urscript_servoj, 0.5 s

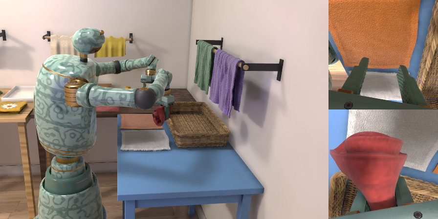R joints 105 30 -86 102 126 -111 77, 514 -99 149, 7 4 -100, -50 86 0, 27. L joints 88 59 -64 107 144 -117 -20, 471 252 161, -10 -33 -94, 95 -31 0, 47. Torso joints 237. Base. Camera 253 -1600 715, 16 93 -33, 99 -16 4
servoj([1.8366, 0.5225, -1.5020, 1.7724, 2.2029, -1.9356, 1.3506]) # right
rq_move(192) # right
servoj([1.5387, 1.0359, -1.1142, 1.8636, 2.5137, -2.0459, -0.3540]) # left
rq_move(146) # left
set_torso([0.237])
set_base([0.000, 0.000, 0.0000])

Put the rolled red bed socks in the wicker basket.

servoj([1.8366, 0.5237, -1.5018, 1.7730, 2.2030, -1.9355, 1.3506]) # right
rq_move(193) # right
servoj([1.5394, 1.0351, -1.1147, 1.8639, 2.5139, -2.0462, -0.3526]) # left
set_base([0.000, 0.006, 0.0000])
